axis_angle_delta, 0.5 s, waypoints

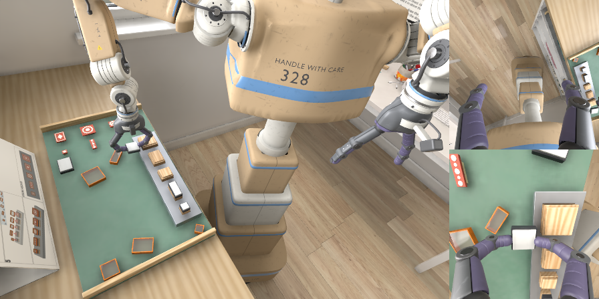R 42 -504 54, 0 0 -100, -40 92 0, 33, tips 0 -26 130, 0 23 130. L 345 37 386, 0 0 -100, 0 -100 0, 126, tips 0 75 146, 0 -74 147. Base. Camera 670 -359 767, -66 17 -74, 10 98 15

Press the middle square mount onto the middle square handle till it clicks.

right position: 7.8 9.3 0.8; rotation: 0.16 0.14 -0.98 0.7; gripper: 1.8; thumb: 0.0 1.8 -0.9; index: 0.0 -2.5 -1.4
left position: 0.0 -0.1 0.0; rotation: -0.67 -0.74 -0.05 0.1
base: 0.0 0.0 0.0
